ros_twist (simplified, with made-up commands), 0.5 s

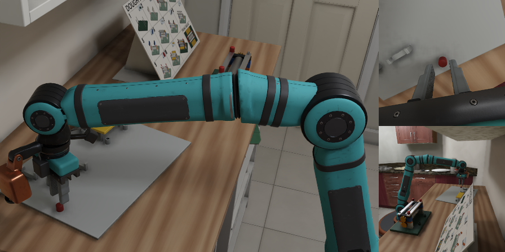R 719 318 53, 0 -1 -100, -97 26 0, 27. Camera 91 934 807, 38 -74 -55, -87 -49 6

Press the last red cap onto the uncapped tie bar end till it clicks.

twist: {linear: {x: 0.000, y: 0.001, z: -0.006}, angular: {x: 0.00, y: 0.00, z: 0.00}}
gripper: {position: 0.027}
